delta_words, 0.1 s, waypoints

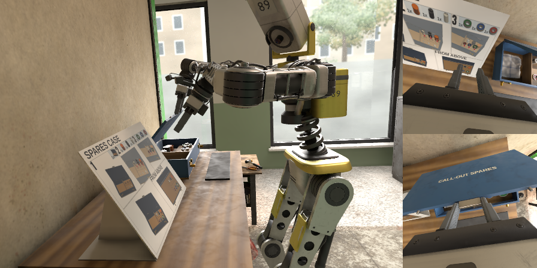R -117 139 1294, -32 95 3, 11 0 99, 50. L -84 154 917, -60 80 7, 11 -1 99, 32. Base. Camera 403, -1 19 98, 100 6 0

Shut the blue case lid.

R right 19 down 22 near 2 tipright 1 close 6 L right 11 down 8 away 17 tipright 1 B500500500
